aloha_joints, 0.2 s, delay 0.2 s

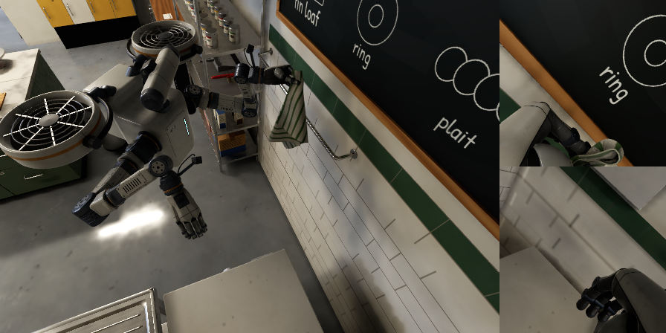R joints 128 81 -94 127 -112 99 -112, 400 -334 1323, 15 -9 -98, 85 -50 18, 47, tips 15 15 124, 21 78 125, 4 78 126, -13 78 122, -28 80 109. L joints 68 27 -12 121 6 -96 113, 524 227 1539, 92 -39 2, -39 -92 0, 0, tips 16 -37 125, 22 -51 126, 8 -49 125, -12 -47 122, -28 -49 110. Torso joints 753. Camera 695 -573 2082, -25 55 -80, 91 42 0
[1.185, 0.475, -0.217, 2.106, 0.112, -1.683, 1.975, 0.00, 0.016, -0.037, 0.125, 0.022, -0.051, 0.126, 0.008, -0.049, 0.125, -0.012, -0.047, 0.122, -0.028, -0.049, 0.110, 2.231, 1.414, -1.646, 2.211, -1.947, 1.724, -1.963, 0.49, 0.015, 0.015, 0.124, 0.021, 0.078, 0.125, 0.004, 0.078, 0.126, -0.013, 0.078, 0.122, -0.028, 0.080, 0.109, 0.753]

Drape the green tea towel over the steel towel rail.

[1.484, 0.497, -0.208, 1.824, 0.137, -1.703, 1.851, 0.00, 0.020, -0.076, 0.106, 0.018, -0.028, 0.115, 0.005, -0.039, 0.120, -0.012, -0.048, 0.122, -0.028, -0.049, 0.110, 2.223, 1.414, -1.639, 2.212, -1.948, 1.725, -1.963, 0.50, 0.015, 0.016, 0.124, 0.021, 0.078, 0.125, 0.004, 0.078, 0.126, -0.013, 0.078, 0.122, -0.028, 0.080, 0.109, 0.753]
